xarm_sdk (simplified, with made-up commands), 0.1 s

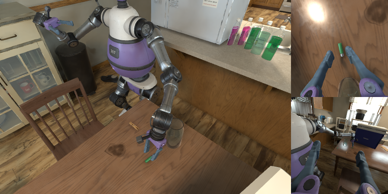R 415 -104 1192, -28 96 -7, 96 27 -11, 100. L 513 685 827, 30 -4 -95, -12 -99 0, 34. Camera 794 942 1546, -52 -52 -68, -69 72 -2
right.set_servo_cartesian([414.5, -104.0, 1192.2, -122.6, -82.6, 48.8])
right.set_gripper_position(850)
left.set_servo_cartesian([512.5, 685.5, 826.9, 179.8, -17.9, -6.9])
left.set_gripper_position(290)

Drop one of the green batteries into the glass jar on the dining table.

right.set_servo_cartesian([414.7, -103.9, 1192.1, -122.6, -82.6, 48.8])
left.set_servo_cartesian([508.4, 686.2, 822.9, 179.8, -17.3, -8.0])
